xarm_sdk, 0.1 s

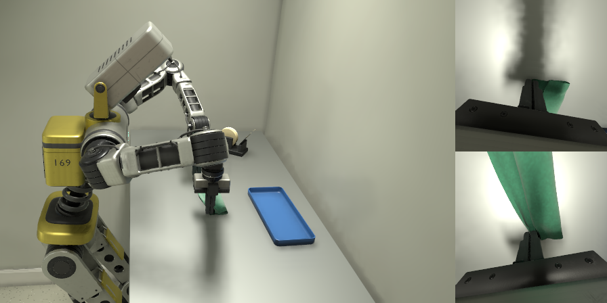R 372 -70 14, 0 0 -100, 100 -2 0, 2. L 354 146 13, 1 0 -100, 100 -2 1, 2. Base. Camera 135 -1322 795, 20 89 -41, 98 -18 9
right.set_servo_cartesian([372.0, -69.9, 14.1, 179.8, -0.2, 89.0])
right.set_gripper_position(14)
left.set_servo_cartesian([353.7, 146.4, 13.0, 179.6, 0.2, 88.9])
left.set_gripper_position(14)
base.move(0.0, 0.0, 0.0)

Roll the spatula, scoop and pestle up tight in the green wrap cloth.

right.set_servo_cartesian([374.0, -70.9, 17.1, 180.0, -0.1, 89.0])
right.set_gripper_position(15)
left.set_servo_cartesian([355.8, 146.4, 17.0, 179.8, 0.1, 89.0])
left.set_gripper_position(9)
base.move(-0.1, 0.0, 0.0)
